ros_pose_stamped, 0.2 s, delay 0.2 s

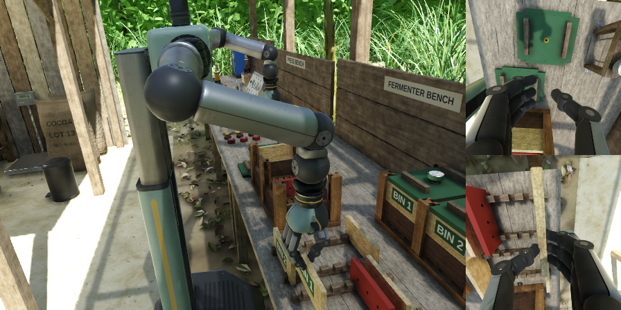R 315 -542 164, -5 0 -100, -99 -10 5, 8, tips 0 -14 144, 23 12 146, 0 11 147, -23 11 146. L 404 431 219, 0 1 -100, 99 10 0, 24, tips 0 22 145, 23 -20 147, 0 -20 147, -23 -20 147. Base. Camera 152 -1165 690, 2 93 -38, 99 -6 -8
right_pose: {position: {x: 0.3149, y: -0.5424, z: 0.1639}, orientation: {x: 0.743, y: -0.669, z: -0.019, w: 0.018}}
right_gripper: {position: 0.0075}
right_thumb: {thumb_x: 0.0000, thumb_y: -0.0140, thumb_z: 0.1443}
right_index: {index_x: 0.0230, index_y: 0.0117, index_z: 0.1463}
right_middle: {middle_x: 0.0000, middle_y: 0.0112, middle_z: 0.1466}
right_ring: {ring_x: -0.0230, ring_y: 0.0110, ring_z: 0.1463}
left_pose: {position: {x: 0.4039, y: 0.4314, z: 0.2194}, orientation: {x: -0.669, y: -0.743, z: -0.004, w: 0.002}}
left_gripper: {position: 0.0240}
left_thumb: {thumb_x: 0.0000, thumb_y: 0.0218, thumb_z: 0.1449}
left_index: {index_x: 0.0230, index_y: -0.0198, index_z: 0.1467}
left_middle: {middle_x: 0.0000, middle_y: -0.0198, middle_z: 0.1467}
left_ring: {ring_x: -0.0230, ring_y: -0.0199, ring_z: 0.1468}
base: {forward: 0.0000, left: 0.0000, turn_left: 0.000}

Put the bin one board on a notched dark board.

right_pose: {position: {x: 0.3516, y: -0.4713, z: 0.2191}, orientation: {x: 0.743, y: -0.669, z: -0.020, w: 0.021}}
right_gripper: {position: 0.0000}
right_thumb: {thumb_x: 0.0000, thumb_y: 0.0149, thumb_z: 0.1275}
right_index: {index_x: 0.0230, index_y: -0.0036, index_z: 0.1393}
right_middle: {middle_x: 0.0000, middle_y: -0.0067, middle_z: 0.1383}
right_ring: {ring_x: -0.0230, ring_y: -0.0069, ring_z: 0.1382}
left_pose: {position: {x: 0.4049, y: 0.4317, z: 0.2188}, orientation: {x: -0.669, y: -0.743, z: -0.004, w: 0.002}}
left_gripper: {position: 0.0235}
left_thumb: {thumb_x: 0.0000, thumb_y: 0.0217, thumb_z: 0.1449}
left_index: {index_x: 0.0230, index_y: -0.0206, index_z: 0.1468}
left_middle: {middle_x: 0.0000, middle_y: -0.0206, middle_z: 0.1468}
left_ring: {ring_x: -0.0230, ring_y: -0.0206, ring_z: 0.1468}
base: {forward: 0.0001, left: -0.0001, turn_left: 0.000}
